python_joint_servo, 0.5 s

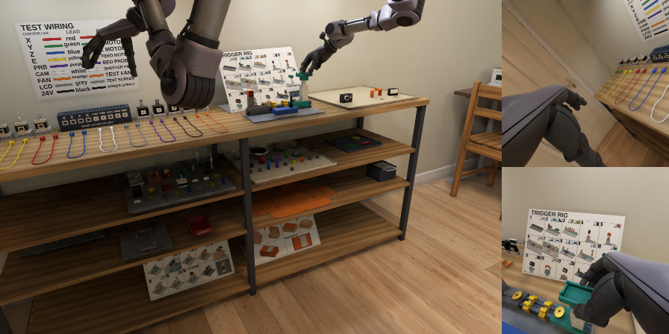R joints -8 58 88 75 -35 23, 484 -545 1019, 22 48 -85, 92 -40 1, 31, tips 15 23 124, 22 69 125, 5 69 125, -12 43 55, -28 40 51. L joints 10 16 130 155 106 -143, 472 334 1141, 12 23 -97, -62 -74 -25, 96, tips 15 12 123, 26 -105 124, 5 -106 125, -16 -106 122, -40 -102 103. Torso joints 701. Base. Camera -479 715 1236, 67 -62 -39, -69 -72 -5
right.servo_j([-0.142, 1.011, 1.537, 1.311, -0.612, 0.398])
right.gripper.move(0.031)
right.move_thumb(0.015, 0.023, 0.124)
right.move_index(0.022, 0.069, 0.125)
right.move_middle(0.005, 0.069, 0.125)
right.move_ring(-0.012, 0.043, 0.055)
right.move_little(-0.028, 0.040, 0.051)
left.servo_j([0.179, 0.287, 2.273, 2.706, 1.852, -2.504])
left.gripper.move(0.096)
left.move_thumb(0.015, 0.012, 0.123)
left.move_index(0.026, -0.105, 0.124)
left.move_middle(0.005, -0.106, 0.125)
left.move_ring(-0.016, -0.106, 0.122)
left.move_little(-0.040, -0.102, 0.103)
torso.move(0.701)
base.move(0.000, 0.000, 0.000)

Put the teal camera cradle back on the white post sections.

right.servo_j([-0.125, 0.982, 1.515, 1.303, -0.621, 0.371])
right.gripper.move(0.016)
right.move_thumb(0.018, 0.053, 0.114)
right.move_index(0.022, 0.054, 0.120)
right.move_middle(0.005, 0.054, 0.119)
